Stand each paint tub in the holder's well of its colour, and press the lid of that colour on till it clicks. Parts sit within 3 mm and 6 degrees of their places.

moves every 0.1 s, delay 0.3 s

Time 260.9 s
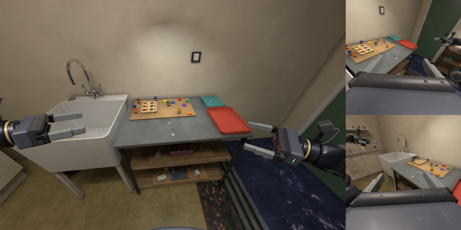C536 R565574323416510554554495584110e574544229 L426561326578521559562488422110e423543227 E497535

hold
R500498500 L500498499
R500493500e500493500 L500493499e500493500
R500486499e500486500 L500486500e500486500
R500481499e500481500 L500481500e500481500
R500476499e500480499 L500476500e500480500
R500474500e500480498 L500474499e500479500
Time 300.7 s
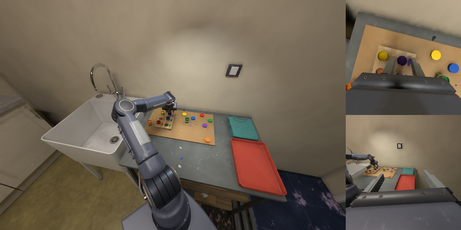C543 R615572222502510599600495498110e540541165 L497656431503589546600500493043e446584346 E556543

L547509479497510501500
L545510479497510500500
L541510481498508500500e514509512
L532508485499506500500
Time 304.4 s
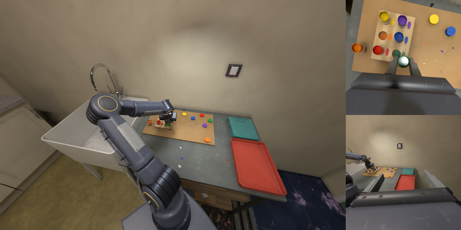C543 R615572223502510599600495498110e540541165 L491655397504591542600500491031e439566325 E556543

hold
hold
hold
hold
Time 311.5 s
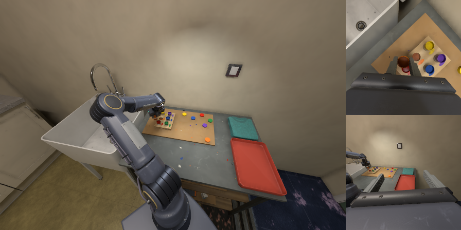C543 R615572223502510599600495498110e539541165 L469654412482591538590500543031e441568331 E556543

L508500501500504500500
L503500500
hold
hold
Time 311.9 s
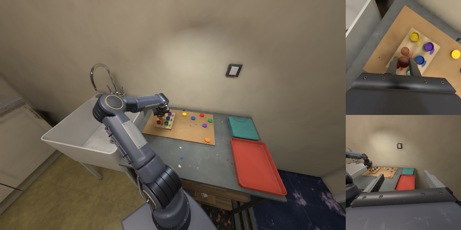C543 R615572223502510599600495498110e539541165 L477655413488591540596500528031e442570333 E556543

L500499499
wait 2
L497501507
L495503515e496514509
L495508518
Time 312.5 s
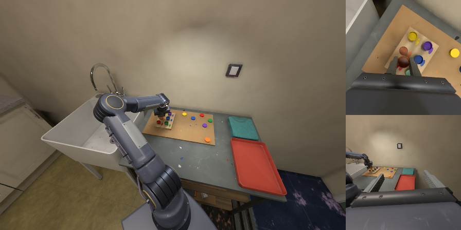C543 R615572223502510599600495498110e539541165 L478655413489591540596500527031e442570333 E556543

L495511517
L497513510
L499515504
L499514501501500500500
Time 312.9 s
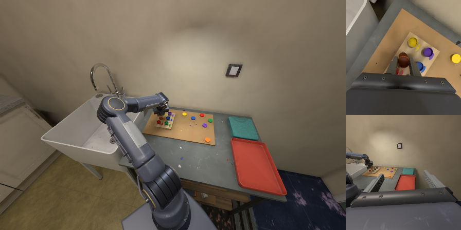C543 R615572222502510599600495498110e539541165 L476659420489591540596500527031e441576337 E556543

L500513500
L500511499
L500508499
L500504499
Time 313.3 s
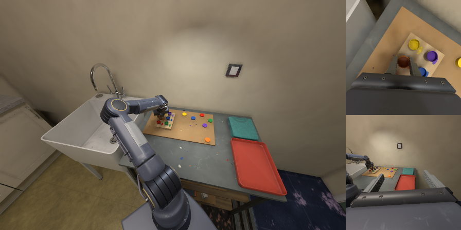C543 R615572222502510599600495498110e539541165 L476665422489591540596500527031e441580340 E556543

hold
L500500499
hold
L500500499500500500512
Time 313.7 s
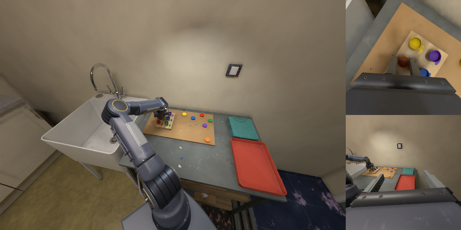C543 R615572223502510599600495498110e539541165 L476668422489591540596500527031e441581341 E556543

hold
hold
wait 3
L500497500
L500486500
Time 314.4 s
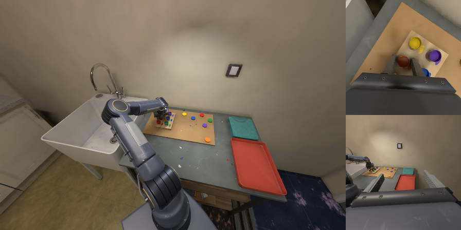C543 R615572223502510599600495498110e539541165 L476668422489591540596500527043e441581341 E556543

L501473500
L510463502500503500500e504487494
L521463506500506500508
L534478512500510500500
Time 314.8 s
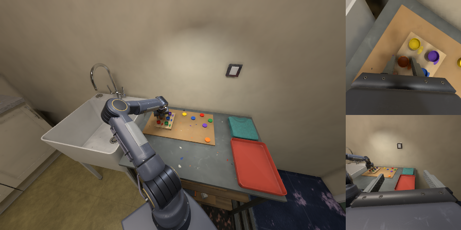C543 R615572222502510599600495498110e539541165 L476662422489591540596500527043e441578339 E556543

L546495516500513500500
L552506517500516500500
L551508517500516500500
L551507517500516500500e522525526
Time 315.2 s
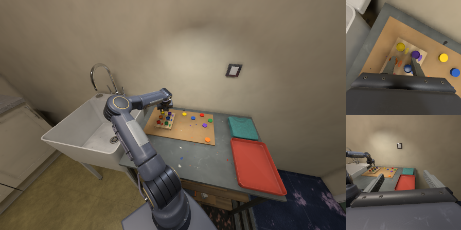C543 R615571223502510599600495498110e539541165 L490653427495591541599500513051e446578343 E556543

L550507516500515500500
L547507515501514500500
L543506514501512500500
L530504509501507499500
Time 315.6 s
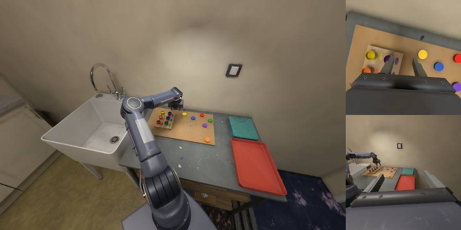C543 R615571222502510599600495498110e539541165 L512656434504591541599500490051e456588354 E556543

L519502505500504499500
L508500502
L502499500
hold
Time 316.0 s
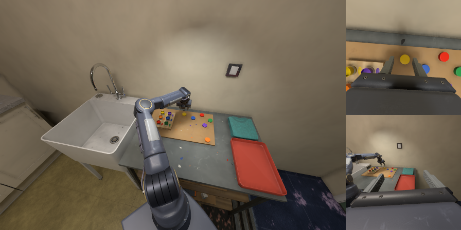C543 R615571222502510599600495498110e539541165 L526659439510591540597500477051e465594360 E556543

hold
hold
hold
L499498498
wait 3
L500514499
